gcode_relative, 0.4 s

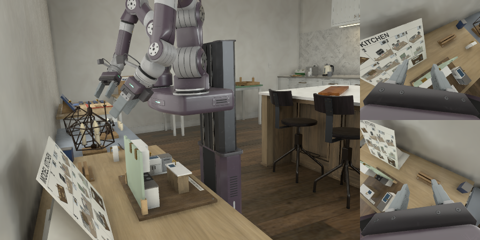R 320 -262 1162, 52 42 -74, 64 -77 1, 58. L 325 248 1150, 51 -44 -74, -66 -75 0, 59. Base. Camera 468 1127 1276, -35 -92 -19, -93 37 -5

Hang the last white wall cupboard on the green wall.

T1 G91 G1 X-0.3 Y-0.2 Z0.0
T2 G91 G1 X-4.9 Y-91.5 Z-38.3 A0.1 B0.2 C-8.1 S59.1
